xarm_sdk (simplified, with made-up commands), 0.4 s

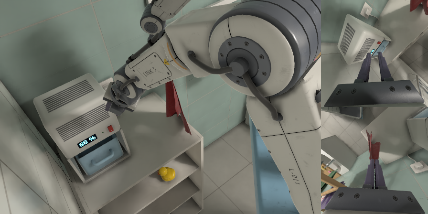R 637 -348 1193, -1 -22 -98, 100 8 -3, 2. L 751 -119 1245, 52 -35 -78, -84 -3 -54, 21. Camera 464 331 1737, 22 -67 -71, -98 -18 -12
right.set_servo_cartesian([636.6, -347.7, 1193.2, -178.1, 12.6, 95.2])
right.set_gripper_position(20)
left.set_servo_cartesian([751.3, -118.7, 1245.2, -145.1, -17.8, -100.1])
left.set_gripper_position(223)

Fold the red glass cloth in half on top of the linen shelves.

right.set_servo_cartesian([647.8, -343.1, 1237.3, -178.9, 5.0, 114.3])
right.set_gripper_position(31)
left.set_servo_cartesian([694.8, -182.9, 1200.4, -143.8, -35.9, -92.0])
